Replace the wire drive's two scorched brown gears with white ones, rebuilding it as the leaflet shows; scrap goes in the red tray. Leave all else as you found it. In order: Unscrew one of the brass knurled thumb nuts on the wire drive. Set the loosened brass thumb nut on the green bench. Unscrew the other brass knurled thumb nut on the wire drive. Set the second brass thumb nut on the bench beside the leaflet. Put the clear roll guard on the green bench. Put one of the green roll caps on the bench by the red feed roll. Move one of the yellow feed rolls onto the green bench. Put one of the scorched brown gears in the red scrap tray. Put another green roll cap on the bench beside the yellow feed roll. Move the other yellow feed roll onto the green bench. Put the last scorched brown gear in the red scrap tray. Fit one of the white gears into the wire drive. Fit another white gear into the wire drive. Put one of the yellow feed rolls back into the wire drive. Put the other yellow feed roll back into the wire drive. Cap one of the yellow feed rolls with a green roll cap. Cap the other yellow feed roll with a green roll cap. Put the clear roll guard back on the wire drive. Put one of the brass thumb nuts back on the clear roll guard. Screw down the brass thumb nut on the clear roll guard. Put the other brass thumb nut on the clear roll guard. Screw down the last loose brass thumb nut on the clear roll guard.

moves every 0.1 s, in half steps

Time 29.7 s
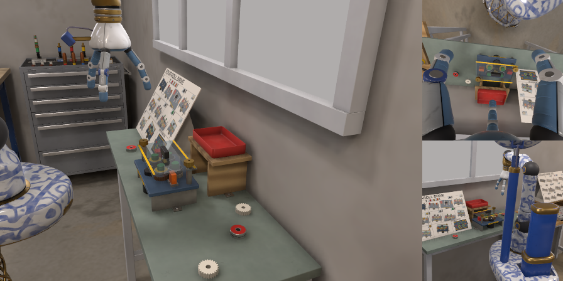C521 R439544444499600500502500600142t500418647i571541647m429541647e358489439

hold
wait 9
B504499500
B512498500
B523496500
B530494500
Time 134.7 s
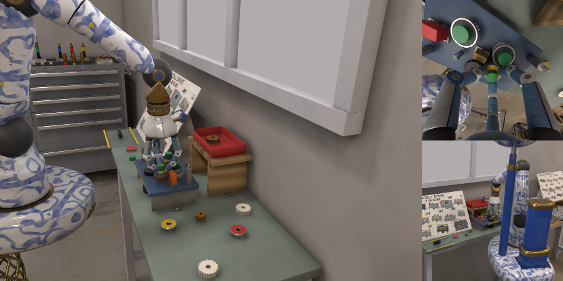C521 R464600453500600501537501407022t500481647i517509647m484510647e397492435

Rt500505500i495497500m501499500
Rt500501500i495497500
Rt500506497i492495496m509494496
Rt500517490i479488485m523486485
R497500499t500522487i474485480m528484480
Rt500521488i475486482m527485481
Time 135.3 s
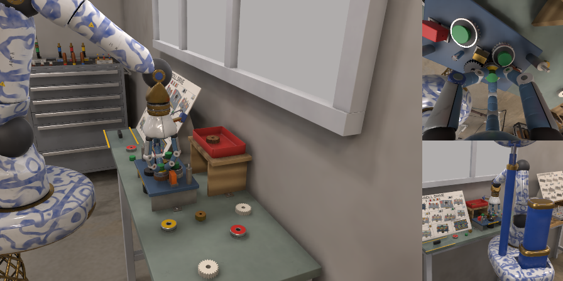C521 R464600453500600501537501407016t500484646i513507646m486508647e397492435

Rt500521488i474485481m527484480
Rt500523486i471483477m530482477
Rt500526484i469482474m533480473
Rt500527483i467481472m534479472
hold
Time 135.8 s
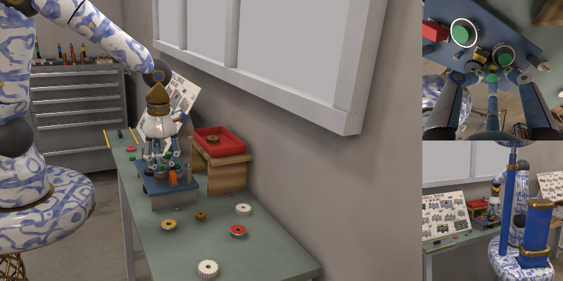C521 R464600453500600501537501407015t500485646i513507646m486509646e397492435

hold
R500490500
R499484498
R497480499
R500482500498498501500
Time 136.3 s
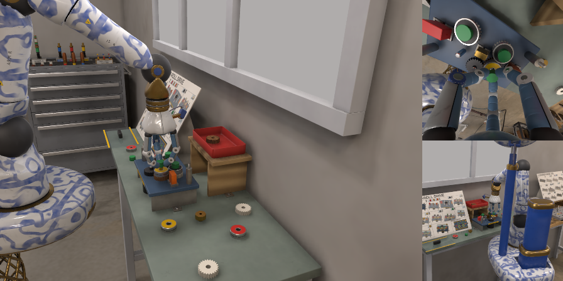C521 R463596453500600500538500407015t500484646i513507646m487509646e395492436

R504480495498492501500
R508478490500484500500
R515486473500462500500
R527496455500438500500
R534506443498424501500
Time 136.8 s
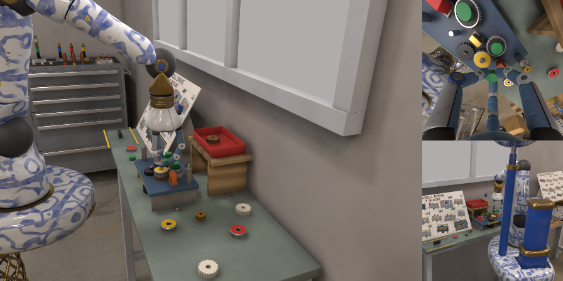C521 R468593445500600500569500427015t500485646i513507646m487509646e396492434

R536512439497416499500i467483472m533478472e532512466
R540514437499412498500
R538514435500412500500
R537514437498412501500
R538516438497412499500
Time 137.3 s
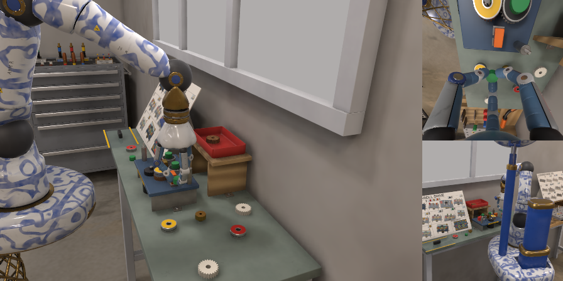C521 R478597427499600500600501503014t500484646i512507646m486509646e405496423

R538524435497412499500
R537534437497412499500
R536554442499418498500
R530570451499430498500
R520572469497456499500e537540458
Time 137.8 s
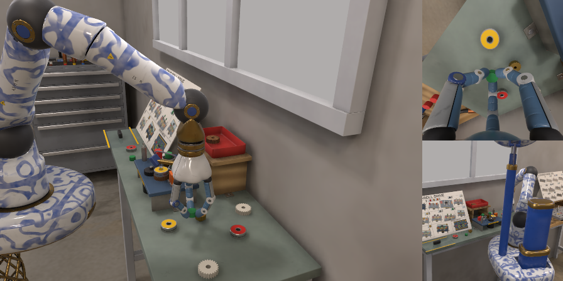C521 R487612412500600500572500570014t500484646i512507646m486508646e416506410

R510564486499480498500
R502546496
R500528500t500521488i475486481m526482480
R498514501t500507497i491495495m510493495
R498506501t500499500i501500500m500501500
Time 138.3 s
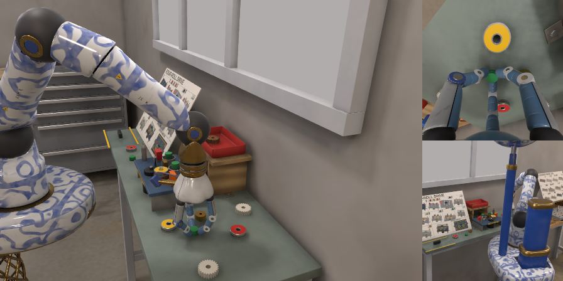C521 R488621411500600500568500573015t500484646i513507646m486508647e421511405

Rt500499500i501501500m499501500
Rt500499500i501501500m499501500
Rt500498499i501501499m499500499
Rt500495499i504503499m496502499
Rt500495500i505503500
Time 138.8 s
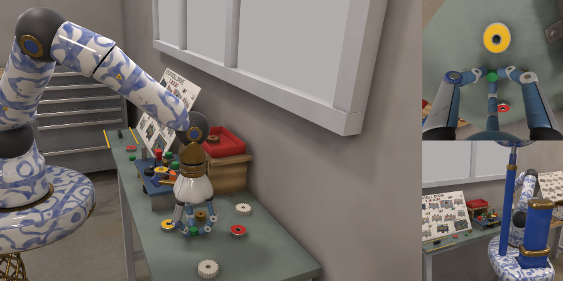C521 R488621411500600500568500573022t500480646i515509646m483510646e421511405

Rt500497501
R500496500
R500484500
R498466501500498500500t500497500i504502500m497501500
R496444505500492500500t500494500i506503501m494503501
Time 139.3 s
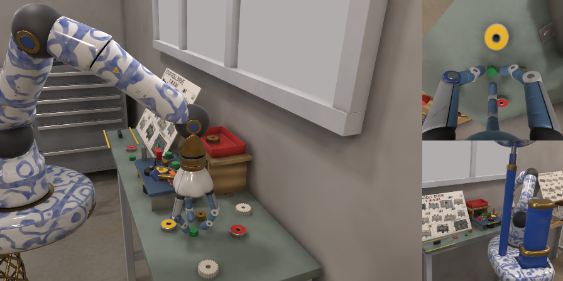C521 R488617411501600500568500574031t500476647i520512646m480512646e419509406

R493426512498484501500t500494500
R480418528499462503500m497502500
R471420546501438502500
R465440555499422503500
R464464561499416503500
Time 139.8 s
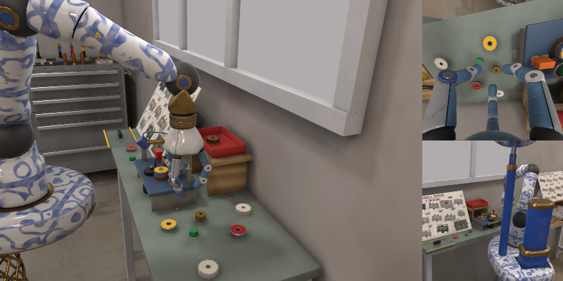C521 R481596422500600499521501598042t500470647i525514647m475515646e408500412

R464482561499416503500
R463490559499416503500e478490503
R462496562499414503500e483494500
R462498562501414502500e486494500
R464498561501416502500
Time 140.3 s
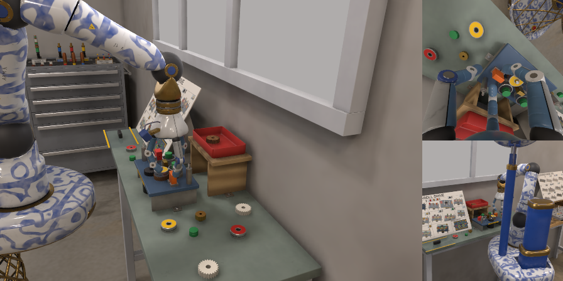C521 R471594439501600499442501582042t500470647i525514647m475515646e402497414

R463498559499416503500
R465500555499422503500
R469502550501430502500
R477510535501450502500
R488516518501474502500
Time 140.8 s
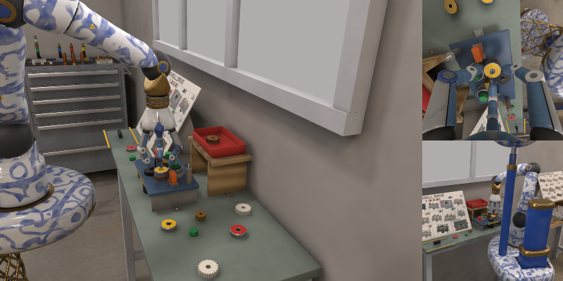C521 R463595452500600499406501533042t500470647i525514647m475515646e401497414

R496512508501490502500
hold
hold
hold
R501512502502500499500
R502524503
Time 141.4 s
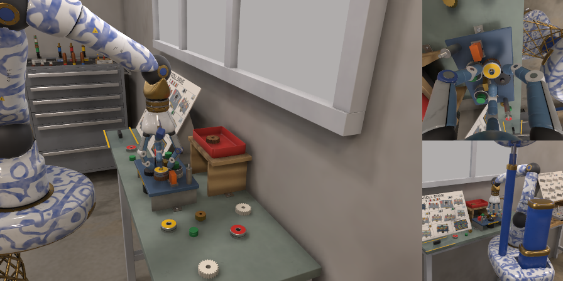C521 R463598453500600500405500530042t500470647i525514647m475515646e403498413

R503526501502500499500
R500522500t500503500i497498500m502499500
R500514500t500505500i495497500m504498500
R502506499t500505500
R500502500t500499500i495497499m504497500
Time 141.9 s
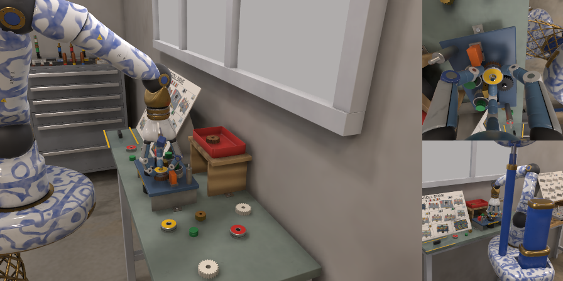C521 R463602453500600500405500531036t500474647i522513647m477514647e405499412

Rt500502499m502499499
Rt500507497i492495496m507496497
Rt500512496i487493494m511494495
Rt500512496i485492493m513493494
Rt500508498i490494496m509495497
R500498500
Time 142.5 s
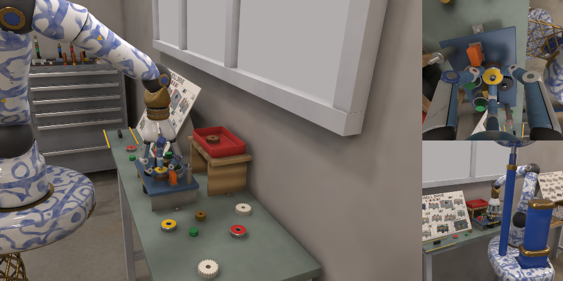C521 R463602453500600500405500531033t500475646i521512647m478512646e405499412

R500486500
R500474500
R498468501
R499464498
R503462483500506500500t500510496i488493494m511495495
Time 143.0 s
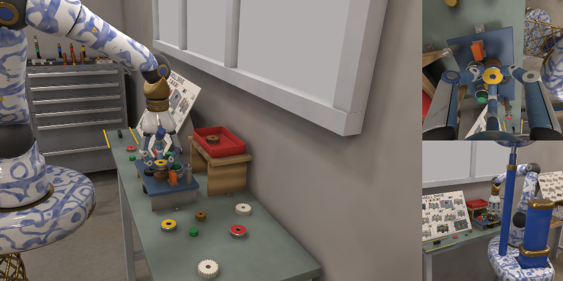C521 R463596453501600500405501530033t500475647i521512647m478512646e401497413

R509468467501512502500t500511495i486492493m512494494
R518496434501520502500i486491493m513493494
R525526406500528500500
R529542393498530501500t500510496
R529548393498532501500
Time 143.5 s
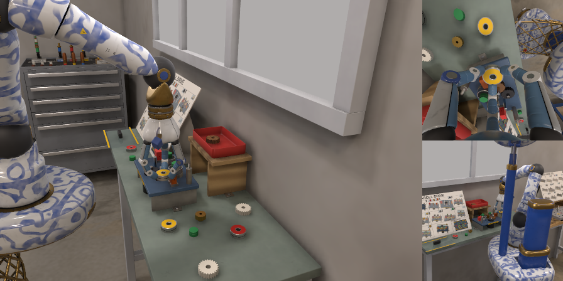C521 R468597433500600501413499550033t500476646i521512647m479512646e400499406

R528550394499532498500
R528552392499532498500
R529550393499532498500
R528548402497530499500e522538454
R519546424497522499500e520536462
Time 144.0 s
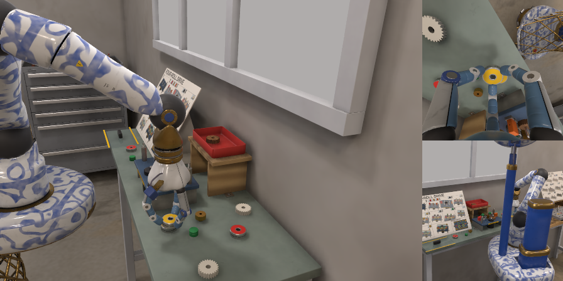C521 R476612404499600501432499573033t500476646i521512647m479512646e406508393

R512544451499514498500
R506534477
R503524493t500508497i489493495m510495496
R500514500t500503499i496498499m503498499
Rt500499500i501500500m499500500
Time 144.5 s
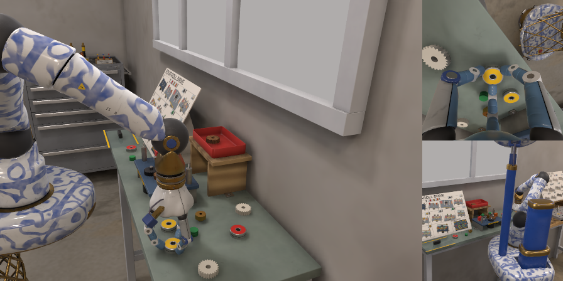C521 R477620397500600501437499577033t500475646i521512647m478512646e409513389

R500500500t500499500i501501500m499501500
Rt500498500i501501500m499501500
Rt500498500i502501500m498501500
R500500500500502500500t500496500i503502500m497502500
Rt500497500
Ri503502500
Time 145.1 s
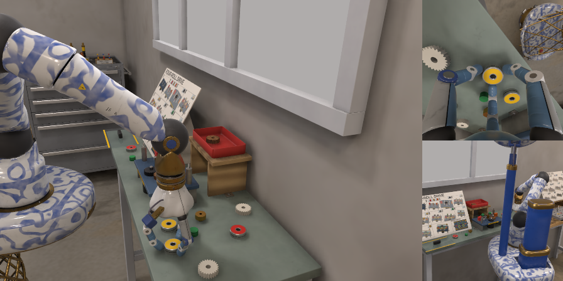C521 R477621397500600500437500578043t500470647i525515647m474515646e409513389

R500496500t500499500
R500482500
R498466504500498500500t500502500i498499499m502499500
R491456530500490500500t500504499i494496498m504498499
R483450557500482500500t500502500i498499499m501499500
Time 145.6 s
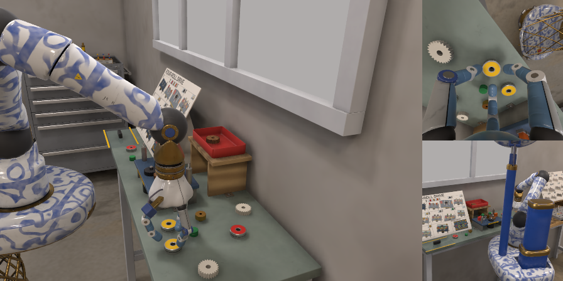C521 R476614400500600500435500576041t500471646i525515646m475514646e406510392

R478448582500476500500t500503499i495497499m504498499
R474450600499472503500t500499501i501501501m499500501
R470452609499468503500
R470452609501468502500
R470452609503468501500
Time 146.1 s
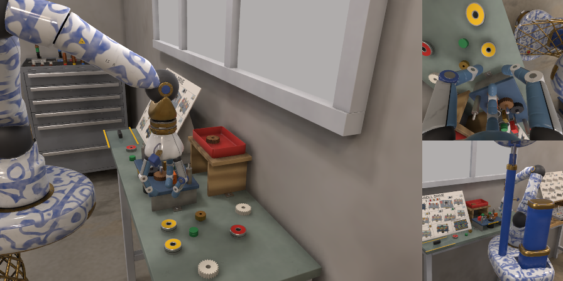C521 R470600427500600499417501556040t500471647i524514647m476514647e401500405

R472456608501468502500i501500500e490484531
R472468606501468502500
R475484594501472502500
R485508563503482501500
R495526528503492501500
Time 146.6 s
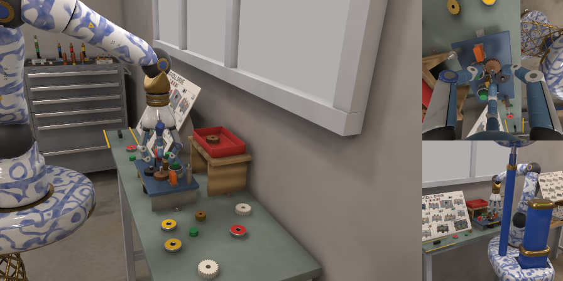C521 R464594452500600499405501532041t500471647i524514647m475514647e401497413

R497520507
R498506501
hold
hold
R500514500501498502500
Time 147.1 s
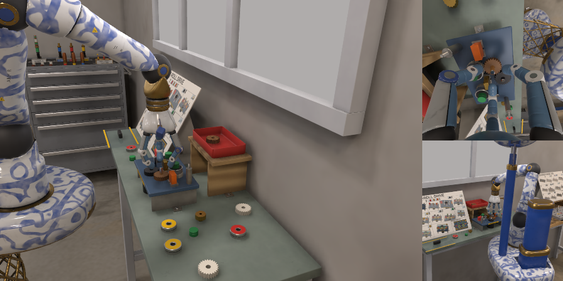C521 R463597453500600500405500531041t500471647i524514647m475514647e402498412

R500528500
R502532499
R500528500
R500522500
R500518500t500504500i497498500m503498500
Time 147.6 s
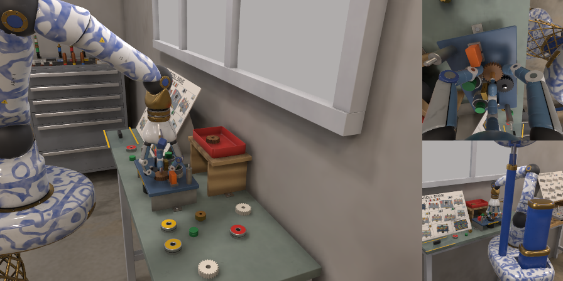C521 R463604453499600500405499530040t500472647i524514647m475514647e407500411

R502514499t500505500i495497500m505497500
Rt500506500
Rt500502499i497498499m502498499
Rt500507497i491495496m508494496
Rt500511495i486492493m514491493
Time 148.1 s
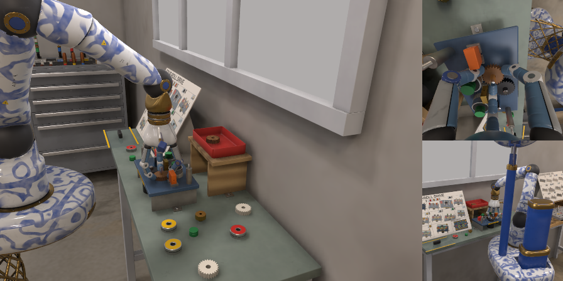C521 R463606453499600501405499531035t500475647i522513647m478513647e408501411

Rt500513494i484491492m515490492
Rt500510496i487493494m513492494
Rt500508497i490494496m510493496
hold
hold
R498488501i489494495
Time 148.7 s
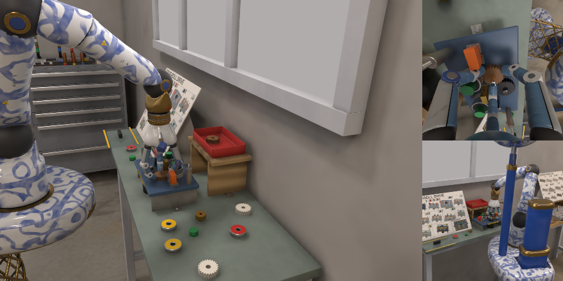C521 R463606453499600501405499531033t500476646i522512646m479513646e408501411

R498476501
R500470500
R500470500
R500472500
R500470500
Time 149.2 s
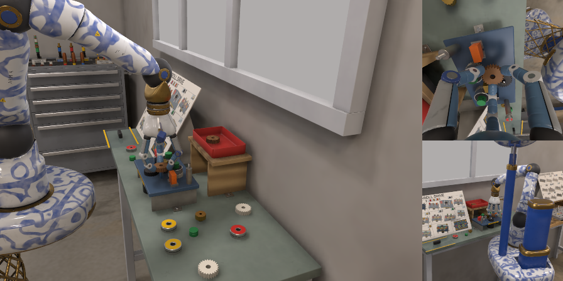C521 R463598453500600501405500531033t500475646i521512646m478512646e404499412

R500466500
R498456501
R498434501
R501418502500504500500t500510496i488494495m512493494
R513428505500518500500t500511496i487493494m514492494
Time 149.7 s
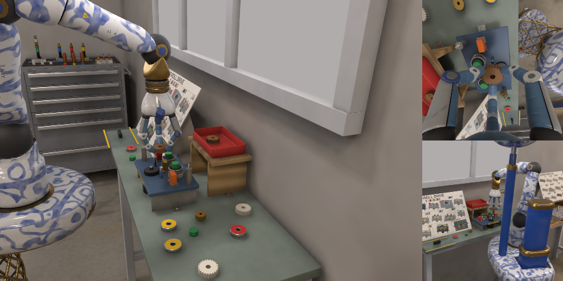C521 R463582453500600501405500532033t500475646i521512646m478512646e396495415

R533450514500528500500t500512495i485492493m515491493
R568478526500526500500
R596498539500518500500
R608508545500512500500
R606510546501514497500
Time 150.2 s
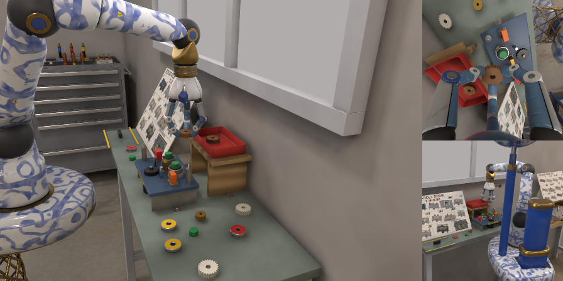C521 R484577461499600500413499550033t500476646i521512646m479512646e416503418

R598510542503522493500
R585508537505534489500
R555506523507556488500
R523506509509574489500
R507504503509582492500e485484506
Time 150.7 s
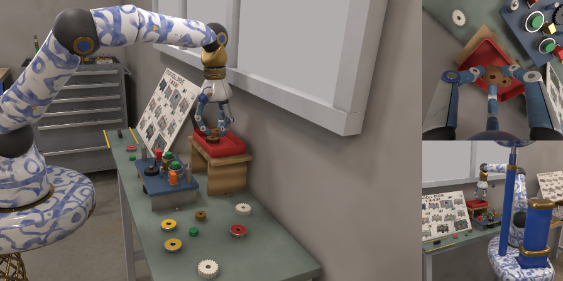C521 R502579469505600503436501577033t500476646i521512646m479512646e428510425

R503502501508584497500
R503504501508582502500
R503504501507576503500
R503510501503554505500
R501518502502532506500
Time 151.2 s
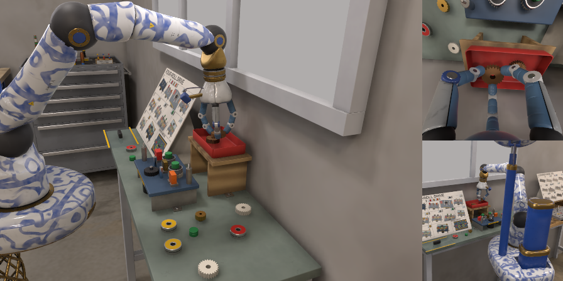C521 R503581469507600503510497599033t500476646i521512646m479512646e427508429

R500526500501516504500
R499530498t500510496i488492494m513493494
R500520500t500508498i490494496m511495496
hold
Rt500508497
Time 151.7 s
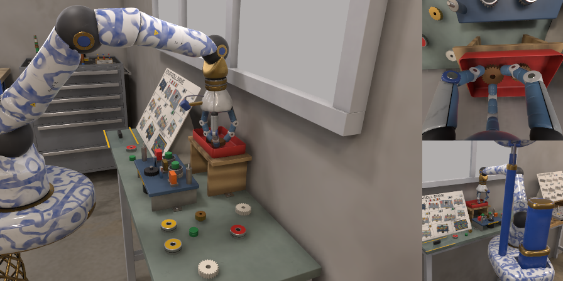C521 R503586469506600502517497598033t500475647i522512646m479513646e428510429

hold
R500500500
R500504500
R500508500
R500510500
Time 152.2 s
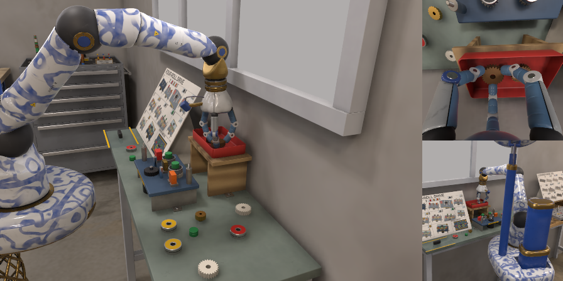C521 R503587469506600502517497599033t500476646i522512646m479513646e429510429

R500510500
R499508498
R499508498
R500508500
R500510500m510493496
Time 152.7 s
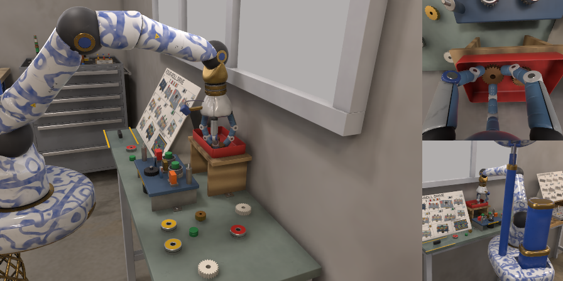C521 R503590469506600502517497599033t500476646i522512646m479513646e429510429

R500510500
R500498500t500509497i488494495m512492494
Rm513492494
Ri489493495
hold
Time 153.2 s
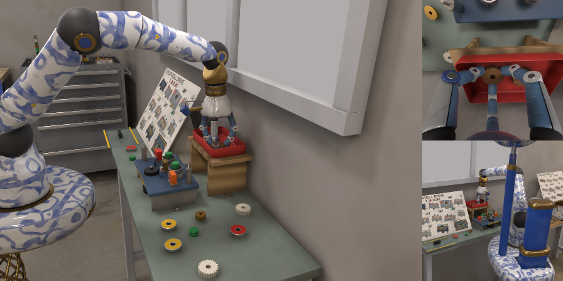C521 R503590469506600502517497599033t500476646i521513646m478512647e429510429

hold
hold
Rt500506498i492496497m508495497
R500502500t500501499i498499499m502499499
Rt500499500i501500500m499500500
Rt500499500i501501500m499501500
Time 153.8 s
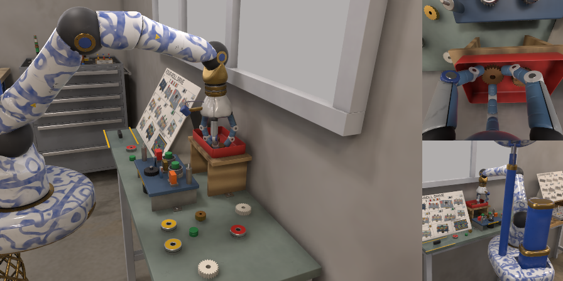C521 R503590469506600502517497599036t500474646i522513646m477513647e429510429

Rt500498500i502501500m499501500
Rt500497500i502501500m498501500
Rt500497500i502501500
Rt500497500i502501500
R500498500i502501500
R500484500
R500466500
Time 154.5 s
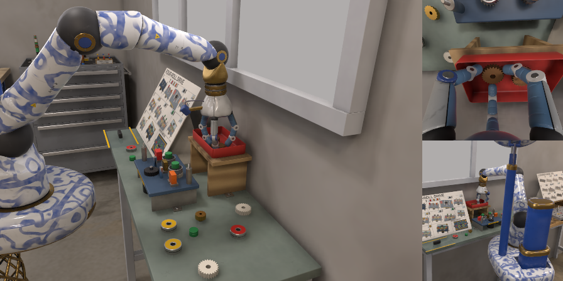C521 R503589469506600502517497599043t500470646i525515646m475514647e429510429

R499456498
R494456492499498498500t500498500i502501500m498502499
R480468460498486501500
R467482426498472504500m498501500
R467498401496460505500
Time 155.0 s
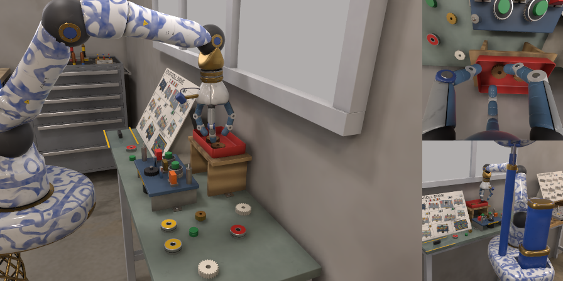C521 R499580460505600502506497600047t500469646i527516646m473516646e422505425

R478510392493452504500
R528512409495450503500
R582514435497452502500
R603532457499458498500
R595550469500466490500
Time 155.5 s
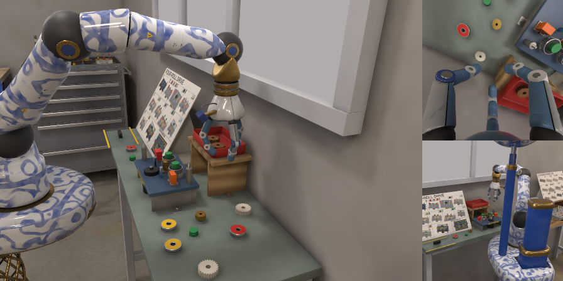C521 R510584439503600502462499593047t500468646i527516646m472516647e430514416

R567572481502478484500e541552479
R542590491503488486500
R521594495502494492500
R507592500
R501574502
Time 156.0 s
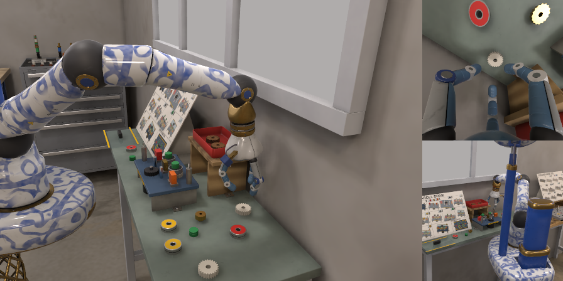C521 R520608435510599504451501587047t500468646i527516646m472516647e438526411

R498550501500500500500
R498524501
R500508500
hold
hold
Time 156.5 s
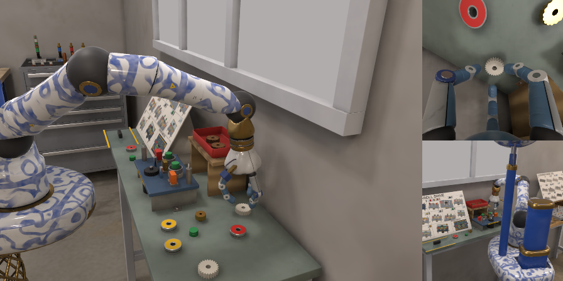C521 R520615435510599504451501587047t500468646i527516646m472516647e439528411

R501504502498500501500
R499510503498500504500
R499516503497502507500
R498520501497502507500
R499522503496500508500
